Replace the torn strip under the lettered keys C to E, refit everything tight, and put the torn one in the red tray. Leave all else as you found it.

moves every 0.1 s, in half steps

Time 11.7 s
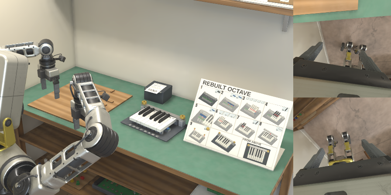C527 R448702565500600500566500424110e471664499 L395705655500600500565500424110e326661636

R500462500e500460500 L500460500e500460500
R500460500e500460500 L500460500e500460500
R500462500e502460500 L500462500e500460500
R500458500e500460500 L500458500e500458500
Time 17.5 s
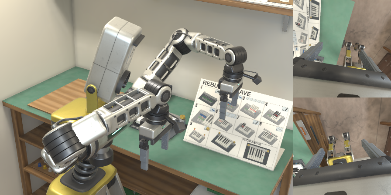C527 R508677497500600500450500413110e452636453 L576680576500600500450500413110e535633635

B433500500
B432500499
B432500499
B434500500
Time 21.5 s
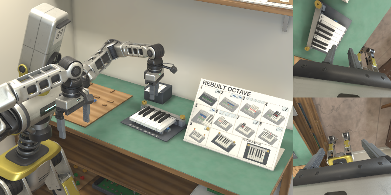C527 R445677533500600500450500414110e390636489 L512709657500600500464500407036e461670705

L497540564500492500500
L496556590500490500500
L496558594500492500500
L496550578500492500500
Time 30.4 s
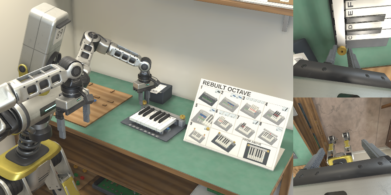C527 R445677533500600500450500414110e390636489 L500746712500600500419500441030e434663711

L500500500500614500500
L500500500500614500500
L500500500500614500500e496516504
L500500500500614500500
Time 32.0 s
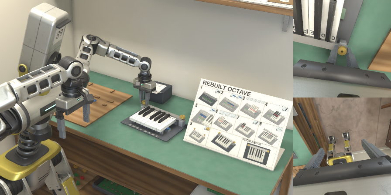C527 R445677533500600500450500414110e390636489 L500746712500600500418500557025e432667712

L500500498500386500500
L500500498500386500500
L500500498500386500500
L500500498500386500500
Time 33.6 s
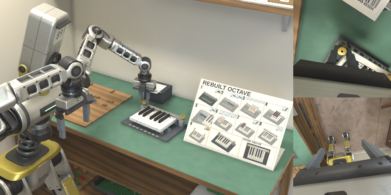C527 R445677533500600500450500414110e390636489 L500746712500600500598500482025e439654707

L500500498500386500500
L500500498500386500500
L500500498500386500500
L500500498500386500500
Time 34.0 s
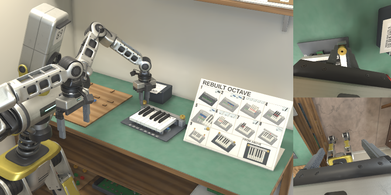C527 R445677533500600500450500414110e390636489 L500746712500600500584500554024e442649704

L500500498500394500500
L500500498500434500500
L500500498500476500500
hold
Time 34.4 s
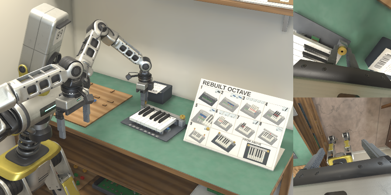C527 R445677533500600500450500414110e390636489 L500746712500600500537500593025e445646702

hold
L500500498500550500510
L500500498500598500506
L500500500500614500500
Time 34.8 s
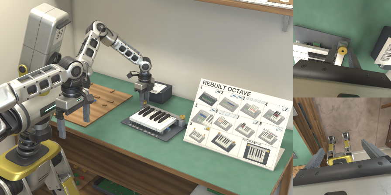C527 R445677533500600500450500414110e390636489 L500746711500600500567500575030e443648703

L500500502500614500500
L500500500500614500500
L500500500500614500500
L500500500500614500500
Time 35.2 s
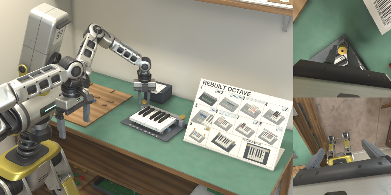C527 R445677533500600500450500414110e390636489 L500746711500600500600500497031e439653706

L500500500500614500500
L500500500500614502500
L500500500500612502500
L500500500500612500500
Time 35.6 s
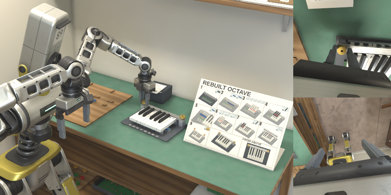C527 R445677533500600500450500414110e390636489 L500746711499600500563500422031e437657708

L500500500500614500500
L500500500498614500500
L500500502498614500500
L500500500500614500500
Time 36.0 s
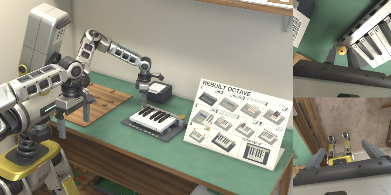C527 R445677533500600500450500414110e390636489 L500746711500600500493500400031e435661710

L500500500500614500500
L500500500500614500500
L500500500500614500500
L500500498500614500500
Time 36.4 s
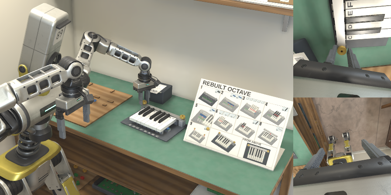C527 R445677533500600500450500414110e390636489 L500746712499600500413499450031e434664711

L500500500500614500500
L500500500500614500500
L500500500500612500500
L500502500500612500500e494520506
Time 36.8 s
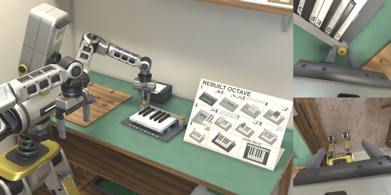C527 R445677533500600500450500414110e390636489 L500746711499600500403499523031e433666711

L500500500498614500500
L502500500498614500500
L500500500500606500500
L500500500500566500500
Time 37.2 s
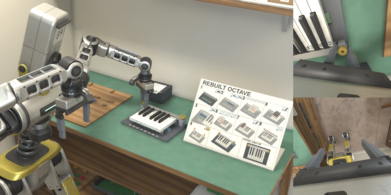C527 R445677533500600500450500414110e390636489 L500746711499600500462500593031e432669712

hold
L500500500500504498500
L500500500
hold
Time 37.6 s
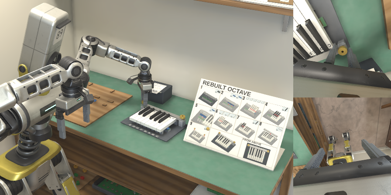C527 R445677533500600500450500414110e390636489 L500746711500600500472500596031e432669712

hold
hold
L500500502
hold
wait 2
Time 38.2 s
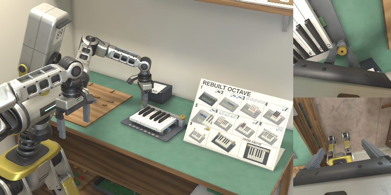C527 R445677533500600500450500414110e390636489 L500746712500600500472500596031e432669712

L500500500500452502469
L500500500500404502500
L500500500500386500500
L500500500502386500500
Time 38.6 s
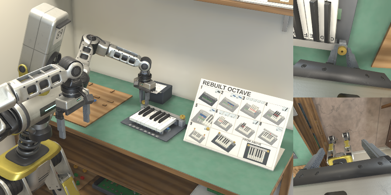C527 R445677533500600500450500414110e390636489 L500746712500600500418500557025e432667712

L500500500502386500500
L500500500500386500500e502494498
L500500500500386500500
L500500500500386500500
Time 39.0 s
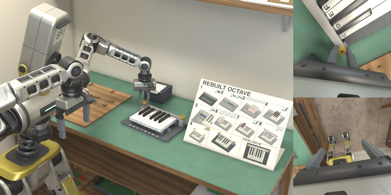C527 R445677533500600500450500414110e390636489 L500746712500600500403500474025e433665711

L500500500500386500500
L500500500500386500500
L500500500500386500500
L500500500500386500500e506490496
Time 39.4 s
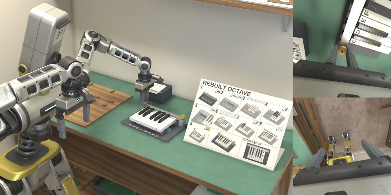C527 R445677533500600500450500414110e390636489 L500746712500600500457500410025e434662710

L500500500500386500500
L500500500500386502500
L500500500500386502500
L500500500500386500500
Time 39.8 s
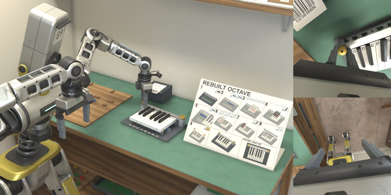C527 R445677533500600500450500414110e390636489 L500746712500600500541500409025e436659709

L500500500502386500500
L500500500502386500500
L500500500500386500500e508488494
L500500500500388500500
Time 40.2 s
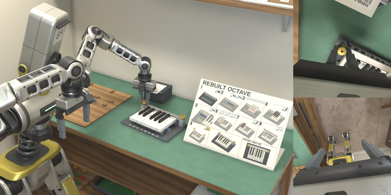C527 R445677533500600500450500414110e390636489 L500746712500600500596500472025e438655708

L500500500500388500500
L500500500500386500500
L500500500500386502500
L500500500500386500500
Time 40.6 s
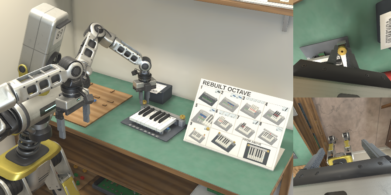C527 R445677533500600500450500414110e390636489 L500746712500600500589500545025e440651705

L500500500500386500500
L500500500500394502500
L500500500500434500500
L500500500500476500500
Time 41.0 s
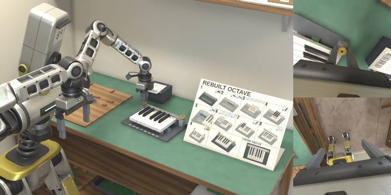C527 R445677533500600500450500414110e390636489 L500746712500600500537500593025e444647702

hold
hold
L500500500500548500510
L500500500500598500506
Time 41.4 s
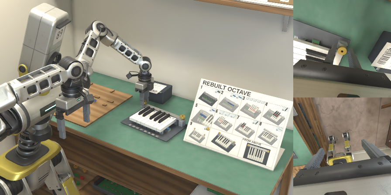C527 R446677533500600500450500414110e390636489 L500746712500600500558500581034e443648703

L500500500500614500500
L500500500500614500500
L500500500500614500500
L500500500500614500500
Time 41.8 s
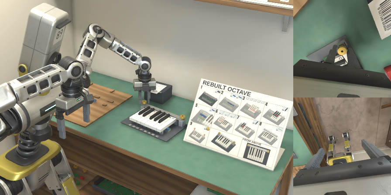C527 R445677533500600500450500414110e390636489 L500746712500600500600500508031e439653706

L500500500500614500500
L500500500500612500500
L500500500500612500500
L500500500500614500500
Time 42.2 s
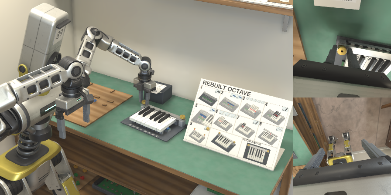C527 R445677533500600500450500414110e390636489 L500746712500600500571500430031e437657708

L500500500500614500500
L500500500500614500500
L500500500500614500500
L500500500500614500500
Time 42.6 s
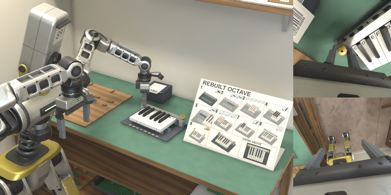C527 R445677533500600500450500414110e390636489 L500746712500600500492500400031e435660710

L500500500500614500500
L500500500500614500500
L500502500500612500500
L500502500500612500500
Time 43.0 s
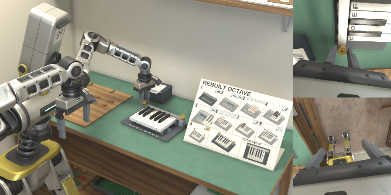C527 R445677533500600500450500414110e390636489 L500746712500600500426500433031e434663711

L500500500500614500500
L500500500500614500500
L500500500500614500500
L500500500500614500500
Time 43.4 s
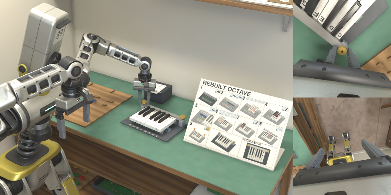C527 R445677533500600500450500414110e390636489 L500746712500600500403500523031e433666711

L500500500500614500500e494516504
L500500500500614500500
L500500500500614500500
L500500500500606500500
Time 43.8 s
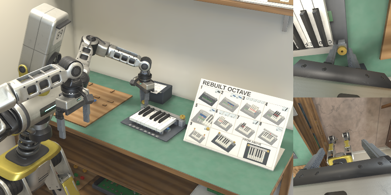C527 R445677533500600500450500414110e390636489 L500746712499600500454499589031e432668712

L500500500498566500500
hold
L500500500500502500500
hold
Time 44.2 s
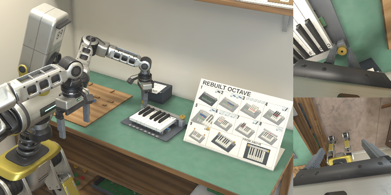C527 R445677533500600500450500414110e390636489 L500746712499600500472500596031e432669712

L500500500500492500469
L500500500500452500500
L500500500500410500500
L500500500500390500500e498496500
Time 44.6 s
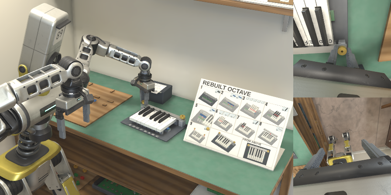C527 R445677533500600500450500414110e390636489 L500746712500600500432500574025e432668712

L500500500502386500500
L500500500502386500500
L500500500500386500500
L500500500500386500500
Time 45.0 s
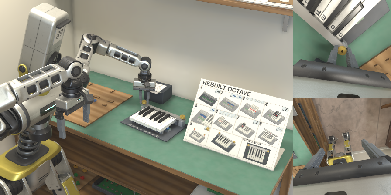C527 R445677533500600500450500414110e390636489 L500746712500600500400500496025e433666712

L500500500500386500500
L500500500500386500500
L500500500500386502500
L500500500500386502500
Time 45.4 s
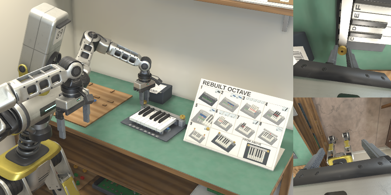C527 R445677533500600500450500414110e390636489 L500746712500600500438500421025e434663711

L500500500500386500500e504490496
L500500500500386500500
L500500500500386502500
L500500500500386500500
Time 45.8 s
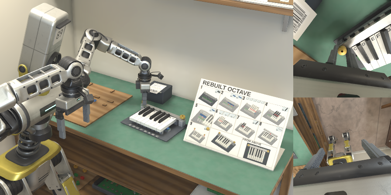C527 R445677533500600500450500414110e390636489 L500746712500600500520500402025e435660710

L500500500500386500500
L500500500500386500500
L500500500500386500500e508488494
L500500500500386502500
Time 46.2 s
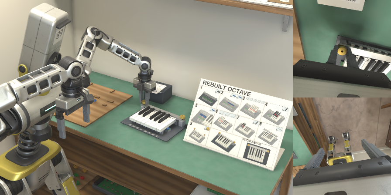C527 R445677533500600500450500414110e390636489 L500746712500600500588500452025e437657708

L500500500500386502500
L500500500502386500500
L500500500502386500500
L500500500500386502500
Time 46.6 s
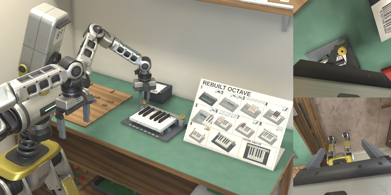C527 R445677533500600500450500414110e390636489 L500746712500600500597500525025e439652706

L500500500500386500500
L500500500500388500500
L500500500500396500500
L500500500500434500500
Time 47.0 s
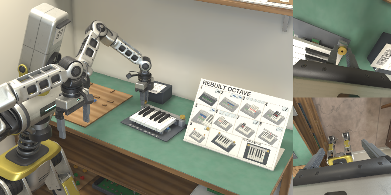C527 R445677533500600500450500414110e390636489 L500746712500600500541500591025e443648703

L500500500500476500500
hold
hold
L500500500500548500510
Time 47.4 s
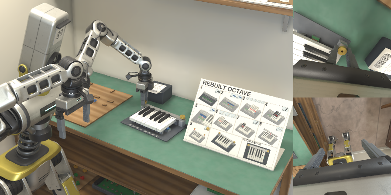C527 R445677533500600500450500414110e390636489 L500746712500600500537500593025e443647702

L500500500500596500506
L500500500500612500500
L500500500500614500500
L500500500500614500500
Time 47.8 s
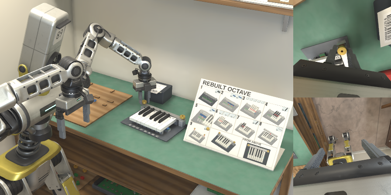C527 R445677533500600500450500414110e390636489 L500745712500600500596500530031e440652706

L500500500500614502500
L500500500500614502500
L500500500500614500500
L500500500498614500500
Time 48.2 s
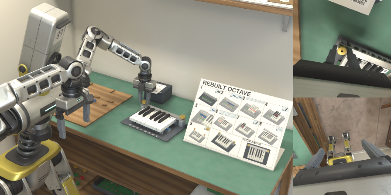C527 R445677533500600500450500414110e390636489 L500745712500600500584500446031e437656708

L500500500500614500500
L500500500500614500500
L500500500500614500500
L500500500500612500500
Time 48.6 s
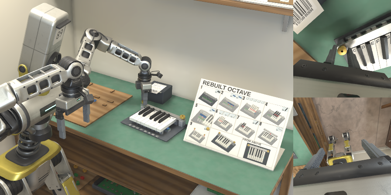C527 R445677533500600500450500414110e390636489 L500745712500600500514500401031e435660709

L500500500500612500500
L500500500500614500500
L500500500500614500500
L500500500500614500500
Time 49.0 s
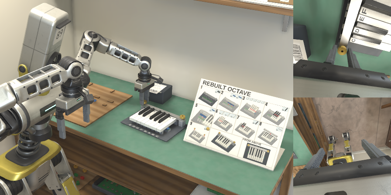C527 R445677533500600500450500414110e390636489 L500745712500600500442500418031e434662711

L500500500500614500500
L500500500500614500500
L500500500500614500500e494520506
L500500500500614500500
